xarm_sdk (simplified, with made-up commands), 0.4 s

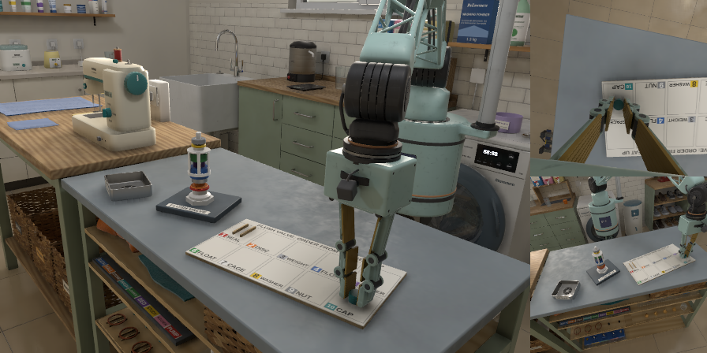R 950 443 36, 0 1 -100, 5 -100 -1, 24. Camera 1529 843 477, -63 -70 -33, -75 66 3
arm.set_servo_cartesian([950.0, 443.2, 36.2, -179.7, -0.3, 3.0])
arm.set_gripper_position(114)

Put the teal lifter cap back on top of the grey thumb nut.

arm.set_servo_cartesian([949.3, 421.7, 79.4, -179.7, -0.2, 3.0])
arm.set_gripper_position(6)
